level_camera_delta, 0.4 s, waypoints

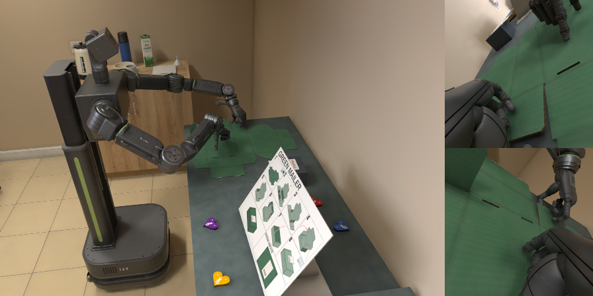R -36 892 1466, 0 100 -1, 39 1 92, 62, tips 12 -11 102, 13 91 103, 5 37 63, -9 34 55, -18 33 51. L 60 899 1653, 8 99 -15, -48 17 86, 30, tips 13 -10 91, 13 -69 92, 5 -37 63, -8 -33 56, -18 -33 50. Base. Camera 1662, -2 53 85, 100 3 0

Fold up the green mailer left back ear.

R500512501501500500485t500505501i501504497m500500500r500500501l501499501 L503499486501500501500t500500500m500500501r500500500l500500500 B500500500
